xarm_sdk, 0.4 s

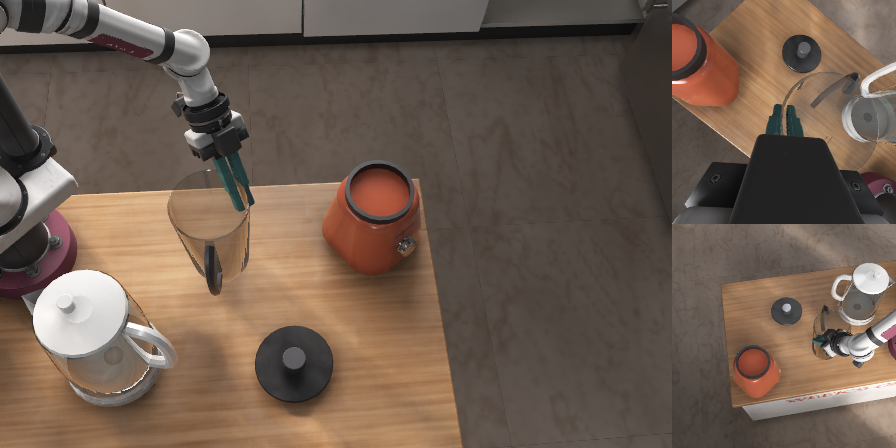R 286 263 187, 53 -16 -83, -20 -98 7, 7. Camera 709 -92 1162, -26 38 -89, 76 64 5
arm.set_servo_cartesian([285.9, 263.2, 187.1, 175.3, -33.4, -8.8])
arm.set_gripper_position(72)

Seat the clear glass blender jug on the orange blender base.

arm.set_servo_cartesian([298.9, 295.4, 267.6, 175.2, -33.8, 1.4])
arm.set_gripper_position(0)
